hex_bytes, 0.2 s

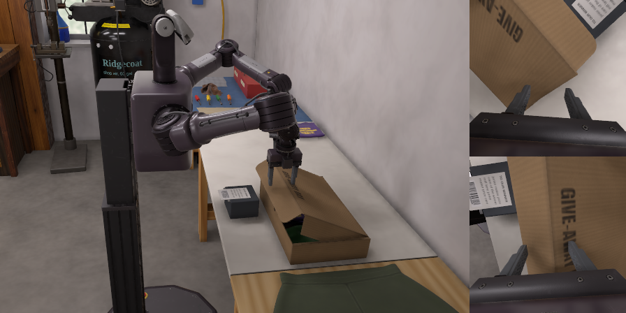R 193 713 1294, 0 100 7, 98 -1 17, 71. L 223 714 1497, 6 98 -20, -79 17 59, 60. Base. Camera 902, 2 43 90, 100 -4 0

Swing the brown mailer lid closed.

8008008008008008005A67EB78C7297E68288DD653800800800
